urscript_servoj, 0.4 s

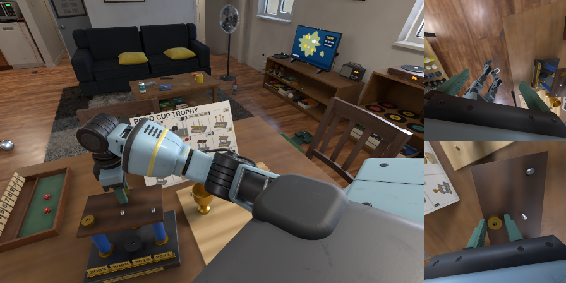R joints 75 16 -45 73 49 -109 156, 575 -163 943, 0 0 -100, -87 49 0, 39. L joints 139 62 -87 130 -57 104 -68, 298 261 1200, 0 1 -100, 64 -77 -1, 110. Torso joints 479. Base. Head -46 37. Camera 123 -62 1415, 56 -57 -60, -72 -70 0
servoj([1.3140, 0.2821, -0.7937, 1.2668, 0.8524, -1.9026, 2.7301]) # right
rq_move(164) # right
servoj([2.4342, 1.0870, -1.5220, 2.2775, -0.9943, 1.8161, -1.1786]) # left
rq_move(0) # left
set_torso([0.479])
set_base([0.000, 0.000, 0.0000])
set_head([-0.8001, 0.6413])

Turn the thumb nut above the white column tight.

servoj([1.3522, 0.3159, -0.8759, 1.2656, 0.9320, -1.8612, 2.1519]) # right
